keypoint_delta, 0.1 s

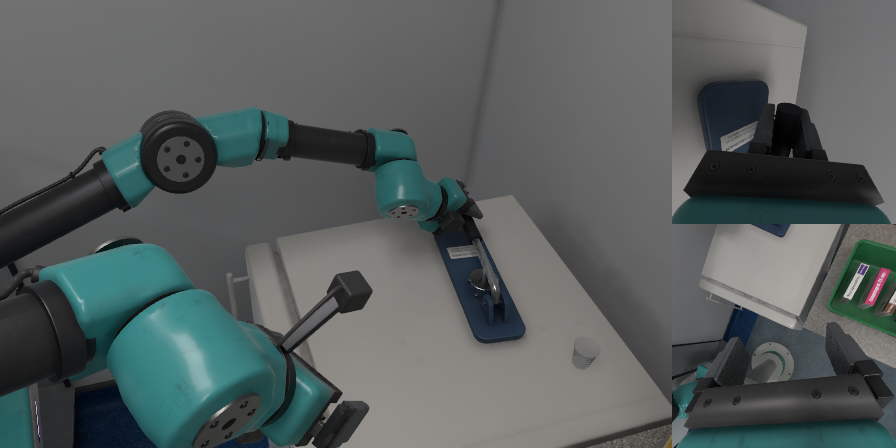R -24 501 337, 35 79 50, 75 9 -66, 94. L 252 798 910, 73 59 35, 60 -79 7, 24. Camera 871, 0 67 74, 100 -1 0

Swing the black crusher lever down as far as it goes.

R500500500 L501500501506492501494508499
